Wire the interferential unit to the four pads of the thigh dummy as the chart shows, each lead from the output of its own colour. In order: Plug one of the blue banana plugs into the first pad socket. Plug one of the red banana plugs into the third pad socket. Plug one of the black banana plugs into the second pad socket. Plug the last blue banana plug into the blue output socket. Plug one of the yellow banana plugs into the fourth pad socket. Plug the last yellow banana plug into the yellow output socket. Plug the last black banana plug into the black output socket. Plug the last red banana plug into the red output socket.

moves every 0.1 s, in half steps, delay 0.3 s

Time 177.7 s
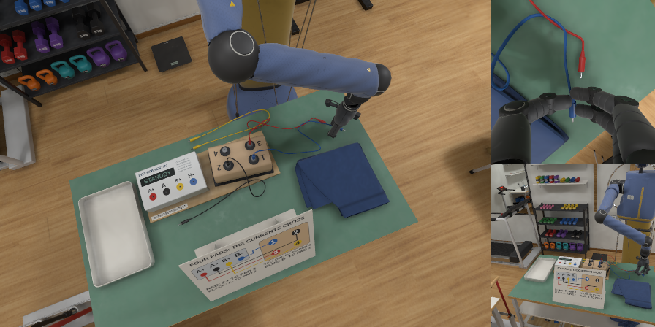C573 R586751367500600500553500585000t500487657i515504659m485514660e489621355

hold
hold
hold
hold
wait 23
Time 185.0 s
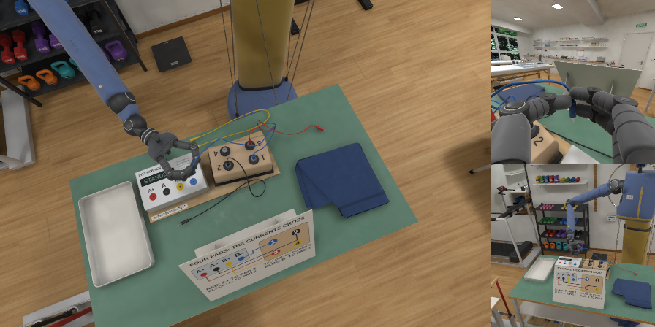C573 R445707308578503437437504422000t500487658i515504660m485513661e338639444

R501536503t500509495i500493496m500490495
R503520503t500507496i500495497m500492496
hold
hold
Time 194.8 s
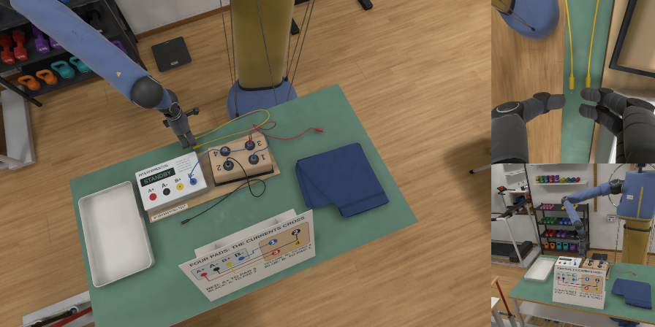C573 R431743358501600499535499406021t500477658i515521660m485521660e347619414

hold
R509508506
R515522510499498502500
R523542518501496503500
R526556521501494503500
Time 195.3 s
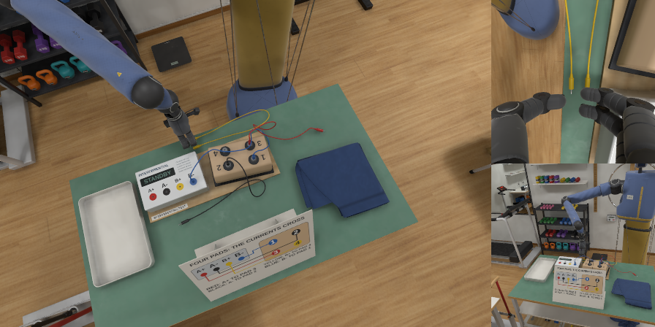C573 R431743358501600499535499406021t500477658i515521660m485521660e347619413

R521554517499494502500
R512540509
R503528510500498500500
R499518513
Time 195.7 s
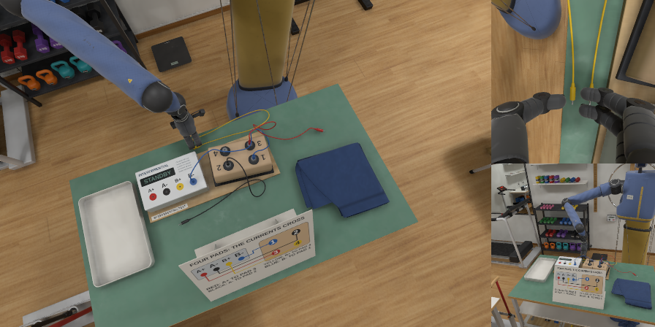C573 R436754361500600500538500408021t500477658i515521660m485521660e351626410

R497508512
R498504510
hold
hold
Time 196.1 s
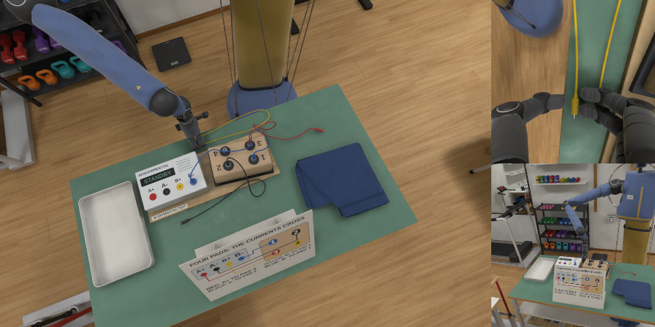C573 R436759363500600500539500408021t500477658i515521660m485521660e351628411

Rm500501501
hold
hold
hold
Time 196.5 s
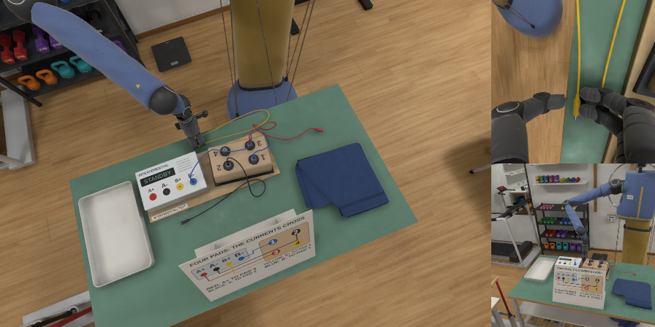C573 R436759363500600499539499408021t500477658i515521660m485520659e351628412

Rt500505500i500495500m500496501
R501504503
R501506503t500505500i500495500m500500501
R500508504t500503500i500495500
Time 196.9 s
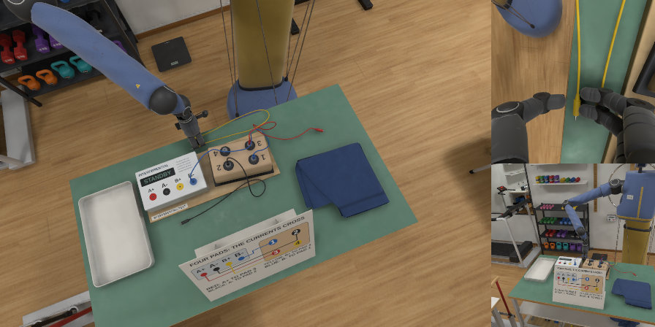C573 R436759363500600499539499408019t500478658i515520660m485520660e351628412

Rt500503500i500495500
Rt500503500i500495500m500502501
Rt500504500i500495500
Rt500504500i500495500
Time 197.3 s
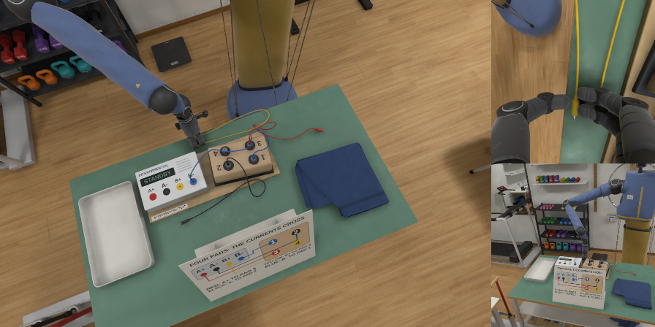C573 R436759363500600498539499408009t500484659i515512660m485519659e351628412

Rt500504500i500495500
Rt500504500i500495500
Rt500499500i500498500m500501501
Rt500506496i500495497m500495499
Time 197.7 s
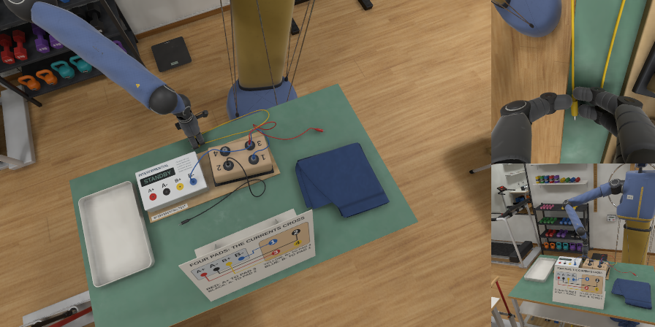C573 R436759363500600498539498408003t500488659i515508660m485520659e351628412

Rt500512491i500490493m500490496
Rt500517488i500486491m500486494
R500502504
R500496504t500516489
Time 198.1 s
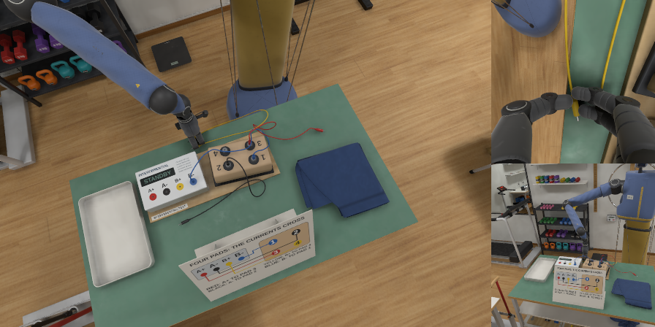C573 R436759363500600498539498408001t500489659i515506660m485519658e351628412

R501486503
R502474501m500488495e498484495
R504462501t500517488i500487492m500488495
R503454503
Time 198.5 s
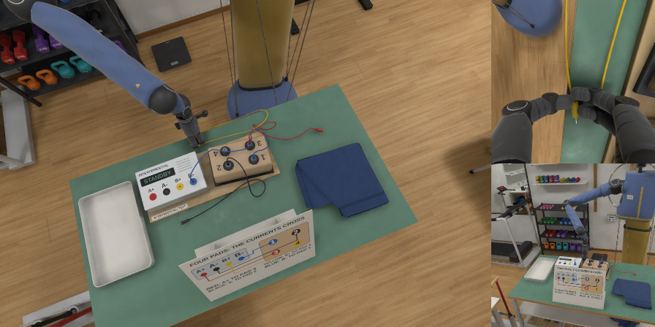C573 R436758363500600500539500408000t500489659i515505660m485517658e351628412

R501462503t500514491i500489494m500490496
Rt500512492i500490495m500491497
Ri500490494
Rt500513491i500489494
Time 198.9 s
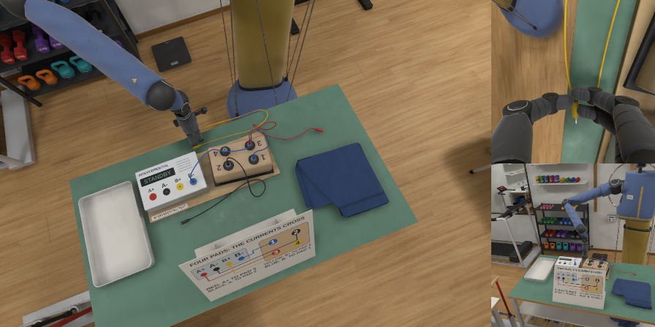C573 R436751363500600500539500408000t500490659i515505660m485517659e349624412

Rm500491496
hold
R503482503t500512492i500490494m500492497
R504462501499502497500t500511493i500491495
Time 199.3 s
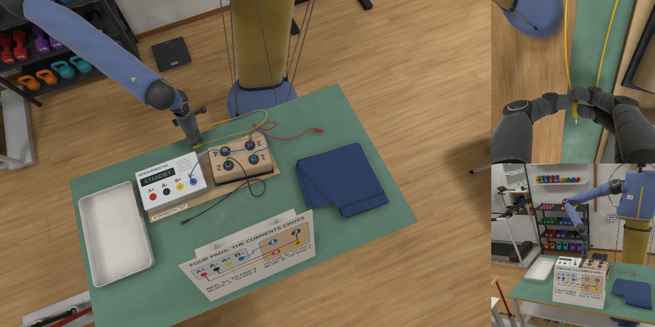C573 R436751363500600500539500408000t500489660i515505661m485517659e350624412

R505436498497508486500t500510493m500493497
R508416497493516469500i500492495
R509412495493524452500t500511493i500491495
R512418492493528441500t500512492i500491494m500492496e426442623
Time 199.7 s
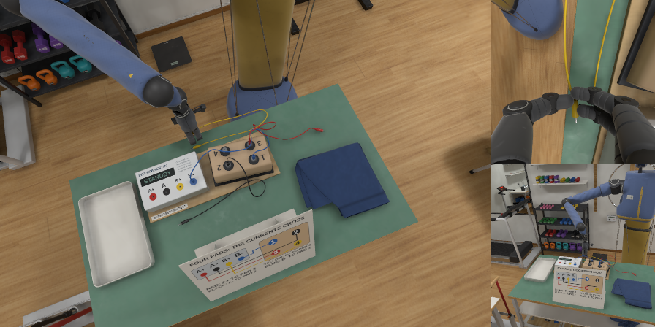C573 R436744363504600499537498407000t500489660i515505661m485517659e346620415

R519430484495530436500i500490494e437448617
R526438478496528434500
R532444474498526433500
R534450473501524432500
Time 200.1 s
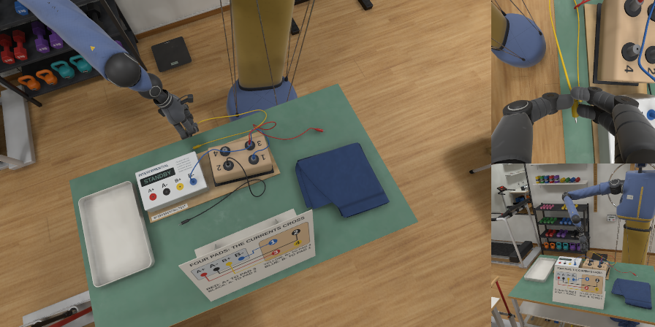C573 R441726360544589489511483402000t500489660i515505661m485517659e333609437

R540460470505522433500
R545466466506520431500
R552472460508518430500
R557480458510516431500
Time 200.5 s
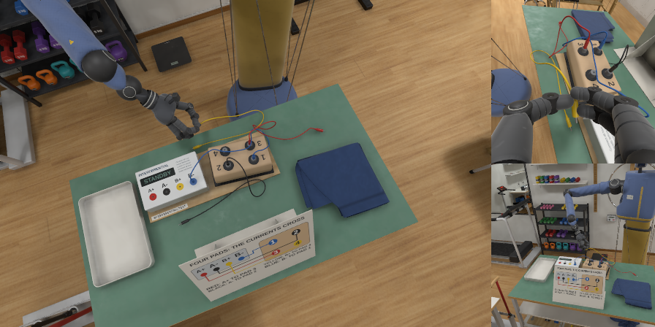C573 R448716354573566482489484402000t500490660i515505661m485517659e328607449

R566488453510512431500e535590460
R576494448512508432500
R567508455509506445500
R548530471504504467500
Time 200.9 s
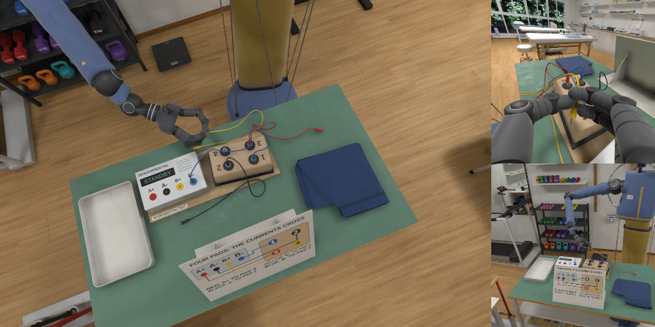C573 R461711344594526476475501403000t500491659i515501659m485517659e332620444

R524534488502504484500
R511530498
R503518503
R503506503
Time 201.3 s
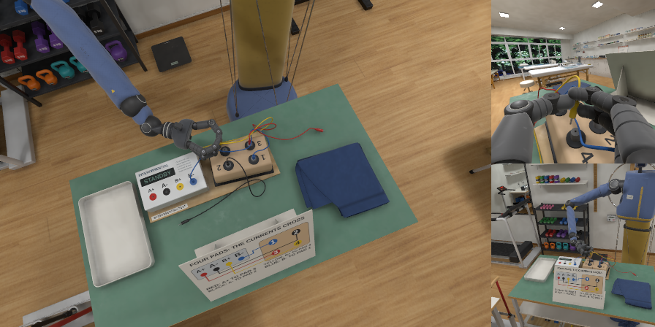C573 R471715337597502475475513404000t500491659i515501659m485517659e341639437

hold
hold
hold
hold
